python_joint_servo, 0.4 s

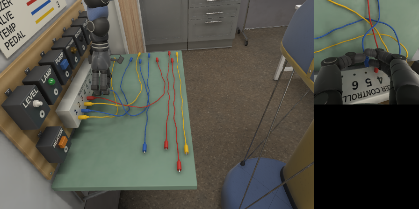R joints 93 37 -107 97 -59 2 60, 831 -123 894, 12 25 -96, -1 97 25, 1, tips 0 -14 159, 15 3 160, -15 16 161. Torso joints 734. Base. Camera 534 523 1410, 10 -73 -67, -99 -4 -9
arm.servo_j([1.628, 0.642, -1.871, 1.694, -1.025, 0.029, 1.054])
arm.gripper.move(0.001)
arm.move_thumb(0.000, -0.014, 0.159)
arm.move_index(0.015, 0.003, 0.160)
arm.move_middle(-0.015, 0.016, 0.161)
torso.move(0.734)
base.move(0.000, 0.000, 0.000)

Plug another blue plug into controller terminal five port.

arm.servo_j([1.604, 0.630, -1.851, 1.660, -1.025, 0.014, 1.168])
arm.gripper.move(0.000)
arm.move_thumb(0.000, -0.001, 0.151)
arm.move_index(0.015, -0.007, 0.154)
arm.move_middle(-0.015, 0.003, 0.154)
torso.move(0.742)
